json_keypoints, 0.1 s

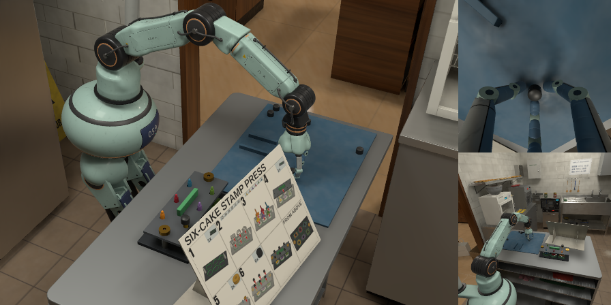R 615 -152 23, 0 0 -100, 100 3 0, 33, tips 0 -25 146, 21 12 147, -21 12 146. Base. Camera 859 -1611 1211, -23 76 -61, 95 30 2
{"arm": {"points": [615.2, -151.9, 142.8, 588.8, -153.0, 22.7, 641.9, -151.3, 22.8], "thumb": [0.0, -24.8, 146.5], "index": [21.2, 12.2, 146.5], "middle": [-21.1, 12.3, 146.1]}, "base": [0.0, 0.0, 0.000]}

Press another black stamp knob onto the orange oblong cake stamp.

{"arm": {"points": [615.3, -152.0, 141.9, 590.9, -153.1, 21.9, 639.6, -151.5, 21.9], "thumb": [0.0, -19.8, 146.4], "index": [17.2, 10.3, 146.5], "middle": [-18.1, 10.3, 146.1]}}
